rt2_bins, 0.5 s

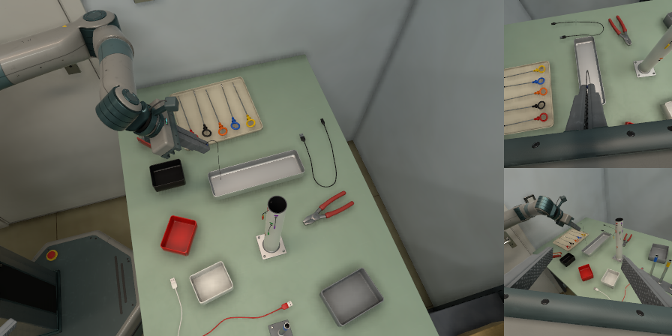R 371 -366 483, 60 69 -41, 62 -72 -31, 128. L 658 65 252, 57 0 -82, 1 -100 0, 2. Camera 644 -453 1063, 13 46 -88, 96 -27 0

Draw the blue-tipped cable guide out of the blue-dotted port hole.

0 128 128 128 128 128 128 0 142 127 93 128 128 128 255
